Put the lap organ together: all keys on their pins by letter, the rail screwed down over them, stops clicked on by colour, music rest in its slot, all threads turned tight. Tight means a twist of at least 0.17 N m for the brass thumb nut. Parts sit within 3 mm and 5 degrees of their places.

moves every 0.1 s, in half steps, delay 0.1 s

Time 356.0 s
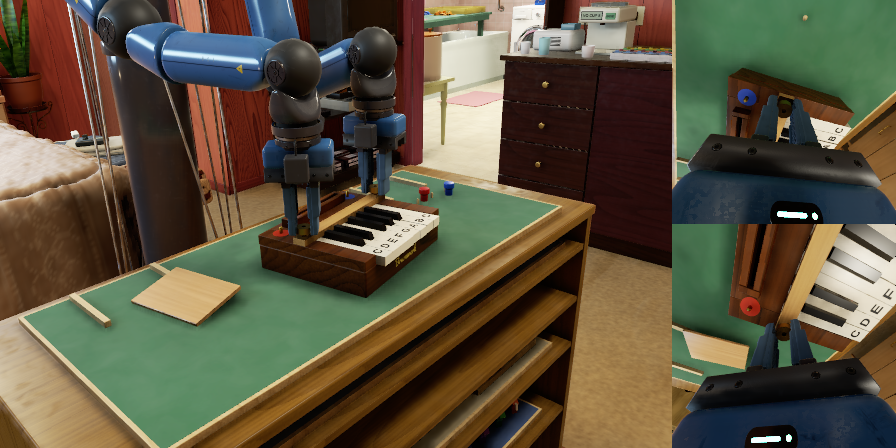C522 R484587448500600501599500485021e418516492 L512587490500600501584501445021e471544556

R499500498500612500500 L499500498498612501500
R499500498498612501500 L499500498500612500500
R499500498498612501500 L499500498499612498500
R500500500500612500500 L499500498497612499500
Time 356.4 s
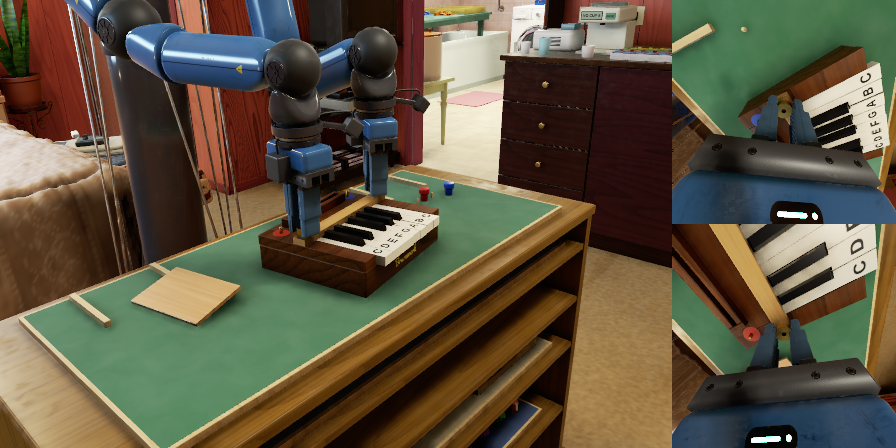C522 R484587448500600500554500416021e418516492 L513588490500600501514501401021e471544556

R500500500500612500500 L500500500500612500500
R500500500500604500510 L500500500500604500510
R500500500500564500508 L500500500500566500508
R498500501500522500500
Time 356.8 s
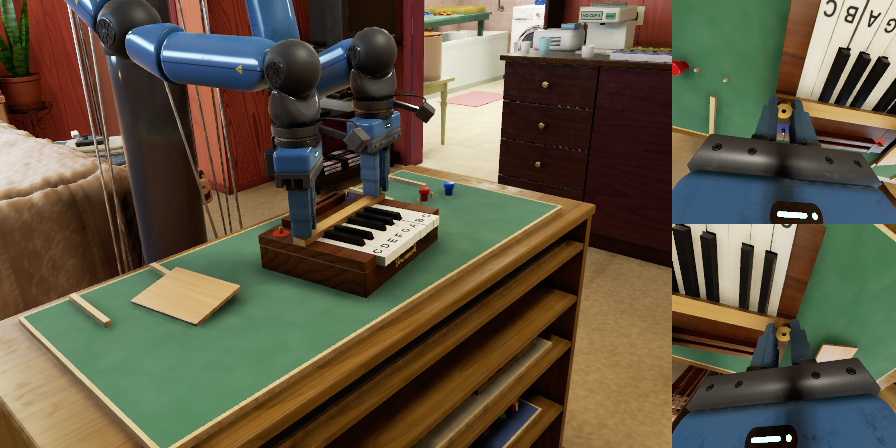C522 R484587448500600500475500403021e418516492 L513588490500600500437500422021e471544556

R498500501500504500500
hold
hold
hold
hold
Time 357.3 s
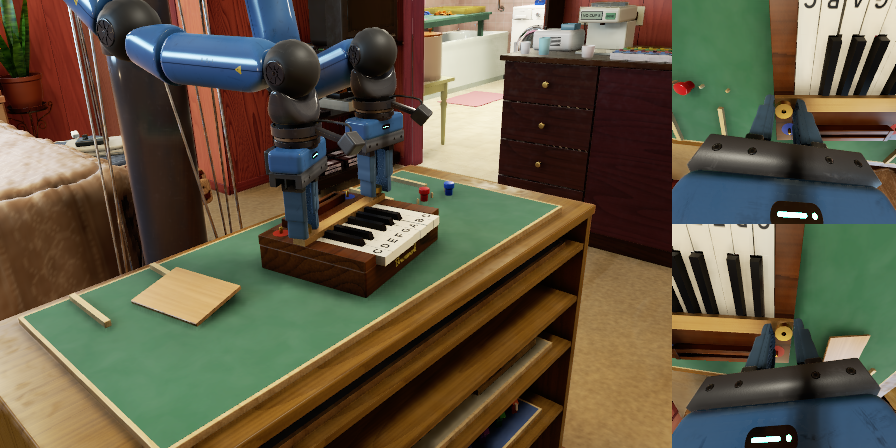C522 R483587448500600500465500406029e418516492 L513588490500600501430500429029e471544556

R500498500500452500500 L498498501500454500500
R500498500500406500500 L498498501500406500500
R500500500500390500500 L500500500500390500500
R500500500500388500500 L500500500500390500500
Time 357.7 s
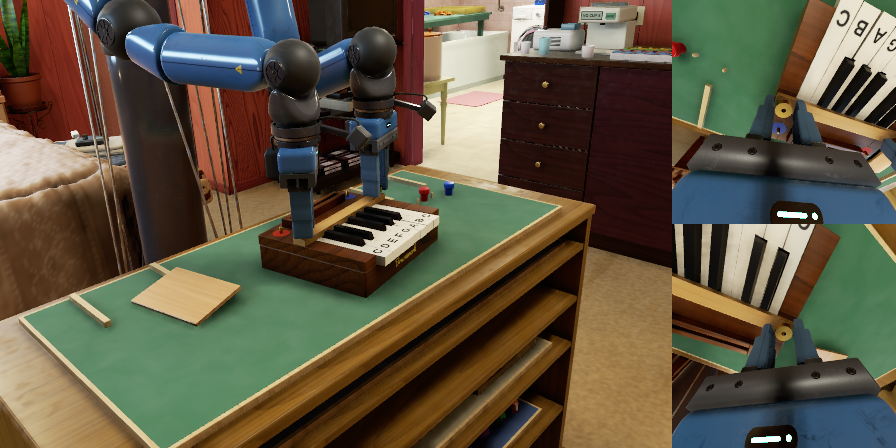C522 R484587448500600500510500400029e418516492 L512587490500600501467501405029e470544556

R500500500500388500500 L500498500500388500500
R500498500500388500500 L500498500500388500500
R500498500500388500500 L500500500500388500500
R500498500500388500500 L500500500500388500500
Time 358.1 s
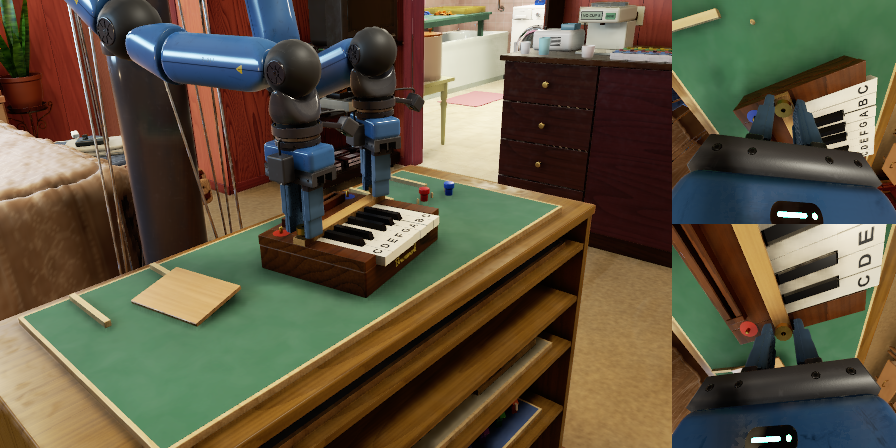C522 R484587448500600500581500441029e418516492 L513587490500600500549500413029e471544556

R499500503500388500500 L500498500500388500500
R499500503500388500500 L500498500500388500500
R500500500500388500500 L498500501500388500500
R500498500500388500500 L498500501500388500500
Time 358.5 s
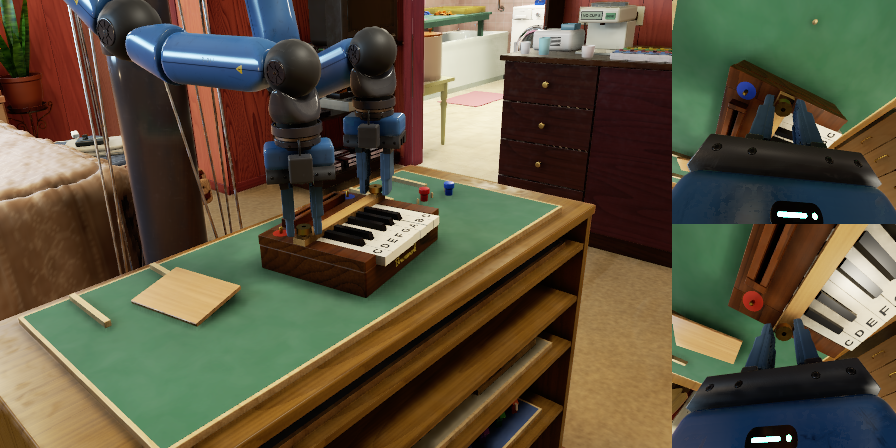C522 R484587448500600500598500522029e418516492 L513587490500600501598500479029e471544556

R500498500500390500500 L500498500500388500500
R500500500500390500500 L500498500498388501500
R500500500500388500500 L500500500498388501500
R500500500500388500500 L501500502501388502500
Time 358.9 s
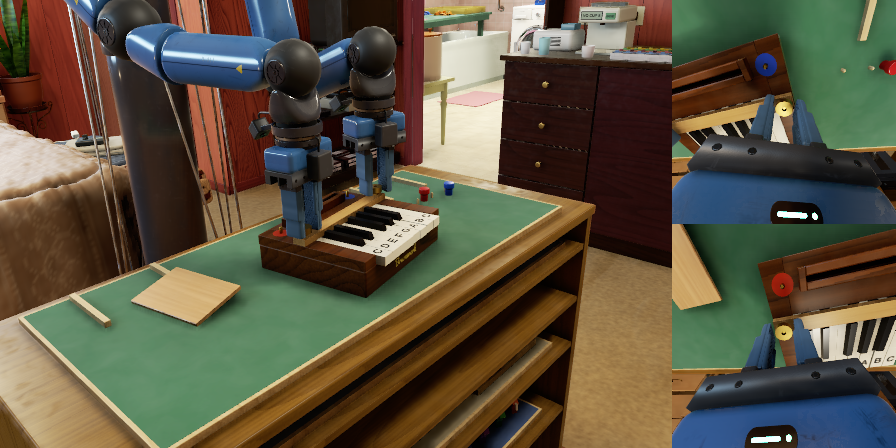C522 R484587448500600500549500587029e418516492 L512587490500600500581500559029e470544556

R498498501500388500500 L501500502501388502500
R500498500500388500500 L500498500500388500500
R500500500500388500500 L500498500500388500500
R500500500500388500500 L498498501500390500500
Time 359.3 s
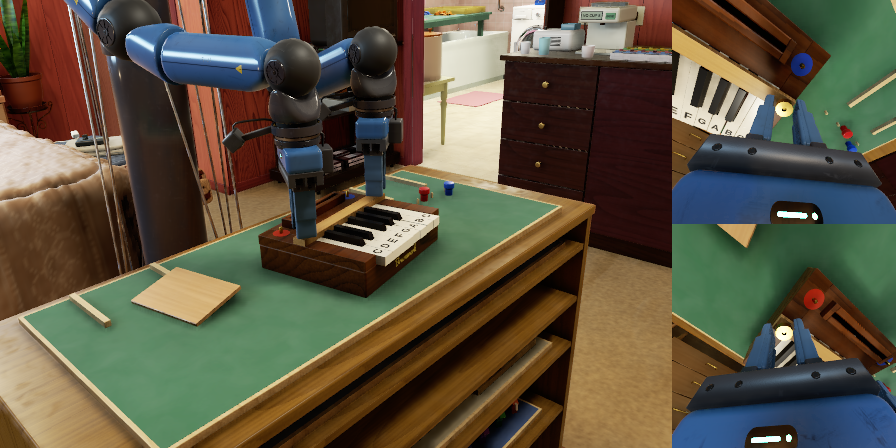C522 R484587448500600500467500594029e418516492 L513587490500600500509500600029e471544556

R498500501500388500500 L498500501500388500500
R500498500500388500500 L500500500500388500500
R500498500500388500500 L500500500500388500500
R500498500499388498500 L500498500500388500500
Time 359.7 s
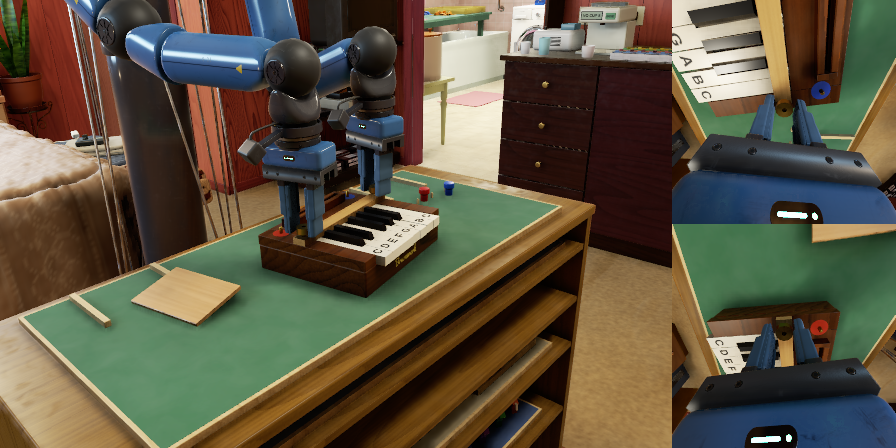C522 R484587448500600500407500538029e418516492 L512587490500600500431500573029e471544556

R500500500499388498500 L500498500500388500500
R500500500500396500472 L500500500500396500472
R500498500500436500500 L500500500500436500500
R501500502500478500500 L500500500500478500500
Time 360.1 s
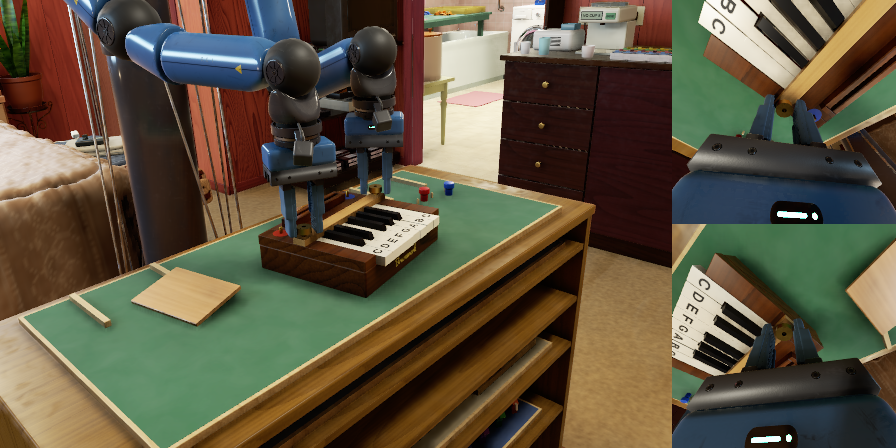C522 R484587448500600500408500462029e418516492 L512587490500600501400500504029e471544556

hold
hold
R500498500
hold
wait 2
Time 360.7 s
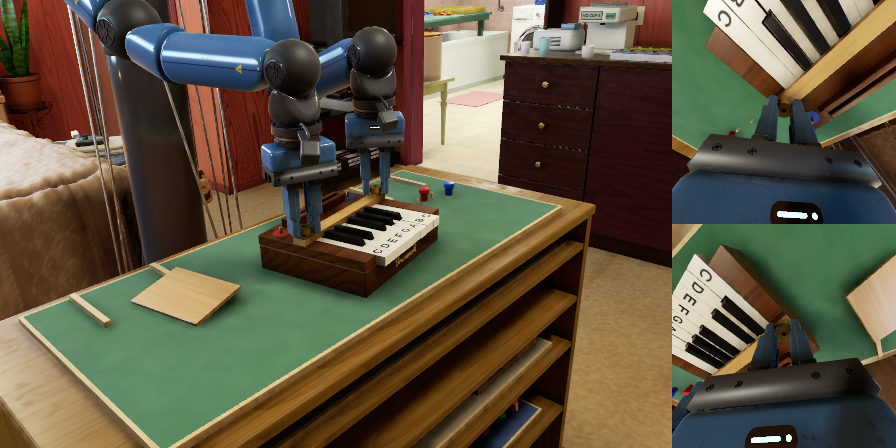C522 R484587448500600500409500458021e418516492 L512587490500600501400500500021e471544556

hold
R501498502
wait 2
R501498502500546500500 L500498500500546500500
R501498502500594500500 L500500500498594501500
R501498502500610500500 L500500500498610501500
R501498502500612500500 L500500500500612500500
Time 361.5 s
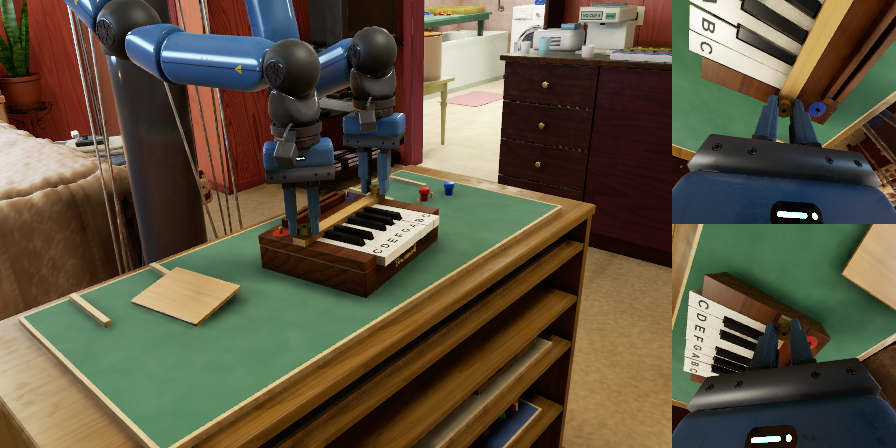C522 R484587448500600500400500502021e418516492 L512587490500600500410499543021e471544556

R501498502500612500500 L502500499499612498500
R501498502500612500500 L502500499499612498500
R501498502500612500500 L502500499500612500500
R501498502500612500500 L502500499500612500500
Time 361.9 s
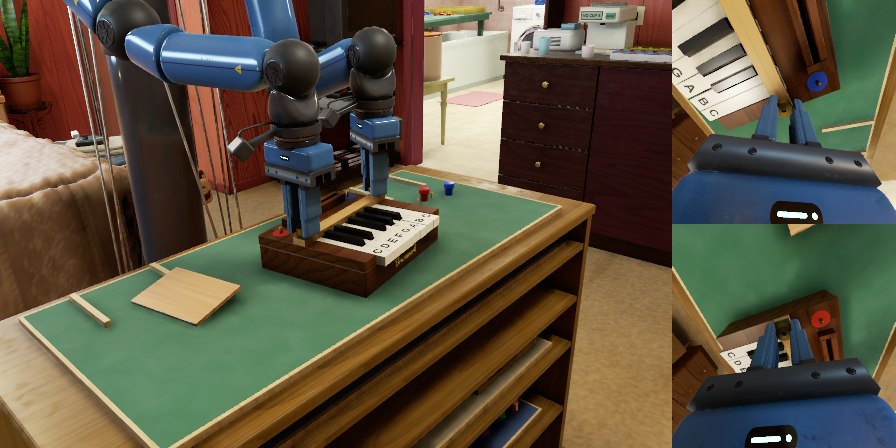C522 R483587448500600500435500576021e418516492 L512587490500600501473499596021e471544556

R501498502500612500500 L502500499497612499500
R503498501500612500500 L502500499498612501500
R503498501500610500500 L502500499500612500500
R503498501500612500500 L502500499499612498500
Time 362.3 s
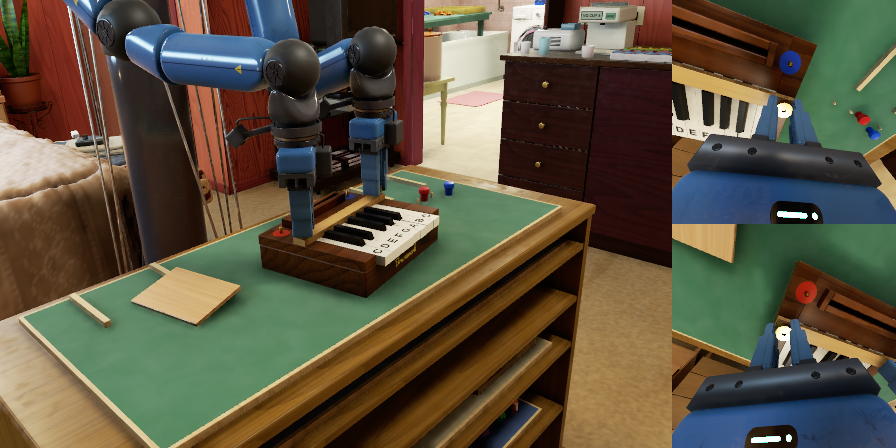C522 R483587448500600500514500599021e418516492 L512587490500600501554500584021e470544556

R503498501500612500500 L502500499499612498500
R502498499500612500500 L501500497500612500500
R500498500500612500500 L501500497500612500500
R502498499500612500500 L501500497498612501500
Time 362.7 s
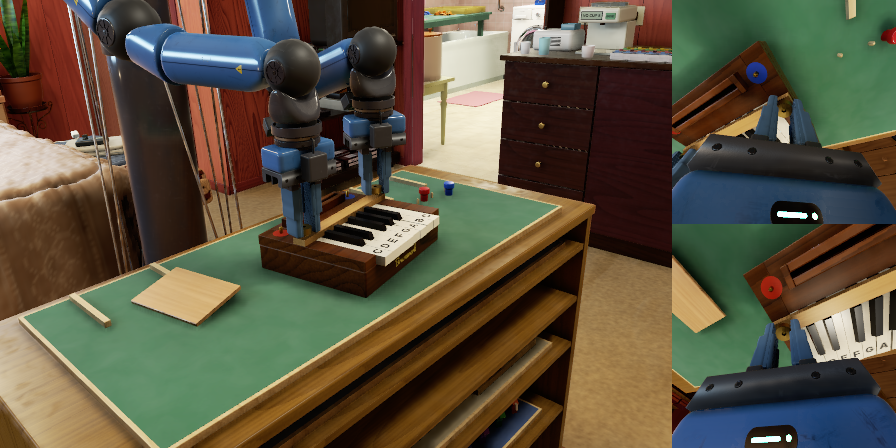C522 R483587448500600500583500555021e418516492 L512587490500600501599500516021e471544556

R502498499500612500500 L501500497498612501500
R500498500500612500500 L501500497499612498500
R500498500500612500500 L501500497499612498500
R500498500500612500500 L499500498498612501500
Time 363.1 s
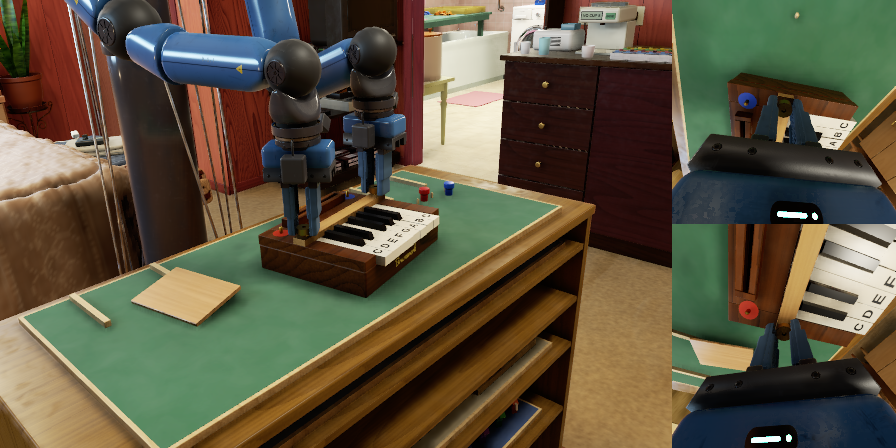C522 R484587448500600500597500474021e418516492 L512587490500600501577500436021e471544556

R500498500500612500500 L499500498498612501500
R500498500500612500500 L499500498498612501500
R500498500500612500500 L499500498500612500500
R500498500500612500500 L500500500500612500500
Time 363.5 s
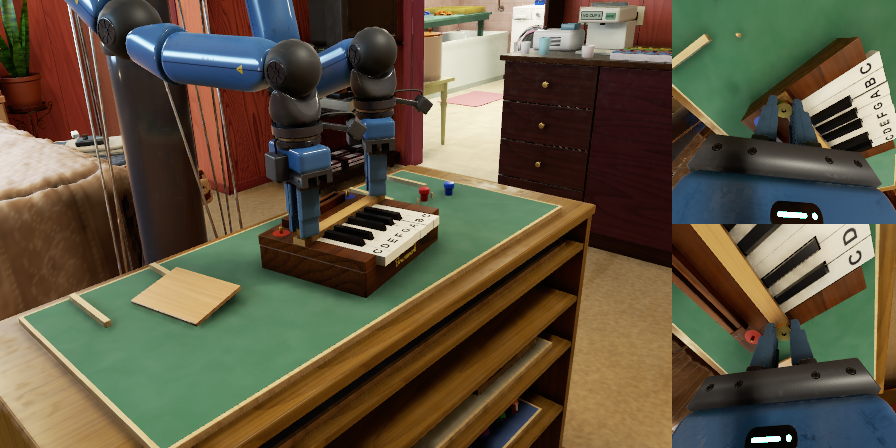C522 R484587448500600500545500411021e418516492 L513587490500600501503501400021e471544556

R500498500500612500500 L500500500498612501500
R500498500500604500510 L500500500498604501510
R500498500500564500508 L500500500498564501508
R500498500500522500500 L500500500500522500500
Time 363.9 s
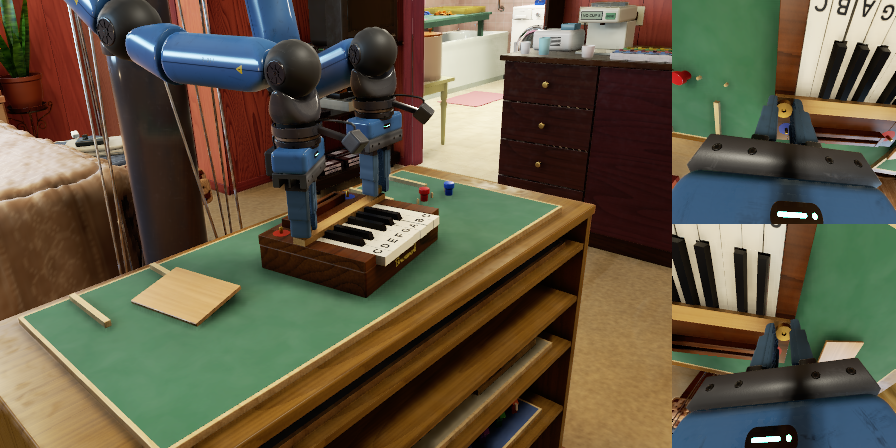C522 R484587448500600500469500405021e418516492 L512588490500600501432500426021e471544556

hold
R498500501500500500500 L500500500498500501500
hold
L498498501
